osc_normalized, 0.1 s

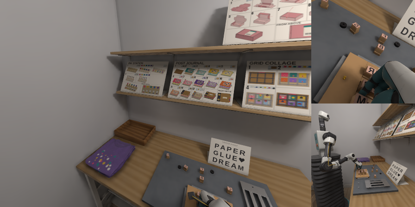R 300 -311 76, 6 22 -97, 76 -64 -10, 7, tips 15 30 124, 15 60 126, 7 46 63, -10 42 56, -22 42 51. Base. Camera 78 -29 757, 90 -24 -37, -26 -96 0

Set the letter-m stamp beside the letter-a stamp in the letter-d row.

[-0.007, -0.007, -0.008, 0.003, 0.006, -0.005, 1.00, 0.000, 0.000, 0.000, 0.000, 0.000, 0.000, 0.000, 0.000, 0.000, 0.000, 0.000, 0.000, 0.000, 0.000, 0.000, 0.000, 0.000, 0.000]
